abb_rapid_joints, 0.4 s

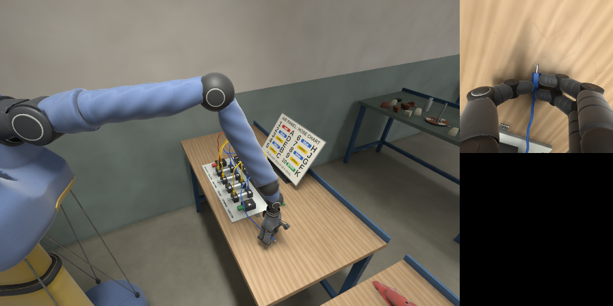R joints -7 101 -86 79 3 21 -42, 59 -1027 863, -1 0 -100, -69 72 1, 5, tips 0 -16 158, 15 13 160, -15 9 161. Torso joints 926. Base. Camera -621 -824 1847, 82 -2 -57, -4 -100 -2
MoveAbsJ [-7.3,101.1,-86.1,79.5,3.1,21.0,-41.7], vmax, fine, tool0;
g_MoveTo 4.8;
Set_thumb [0.0,-16.2,158.0];
Set_index [15.2,13.4,159.9];
Set_middle [-15.2,8.9,160.5];
Set_torso [926.0];
Set_base [0.0,0.0,0.0];

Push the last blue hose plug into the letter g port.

MoveAbsJ [-7.0,103.3,-86.8,81.7,3.5,20.8,-39.5], vmax, fine, tool0;
g_MoveTo 0.0;
Set_thumb [0.0,-10.3,155.6];
Set_index [15.2,8.3,157.6];
Set_middle [-15.2,1.8,156.4];
Set_base [0.0,-0.1,0.0];
